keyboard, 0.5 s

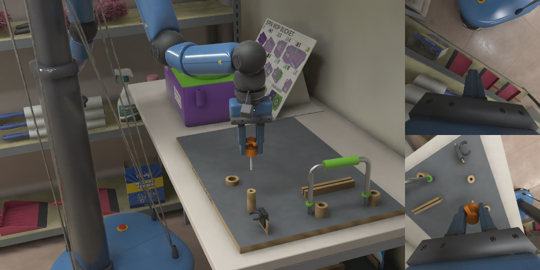R 87 526 1028, 0 100 0, -100 0 -1, 30. L -596 816 1904, 0 100 0, -78 0 -63, 0. Base. Camera 1487, -2 43 90, 100 6 0

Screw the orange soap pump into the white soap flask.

R> d9 r15 w118 k1 l1 x30
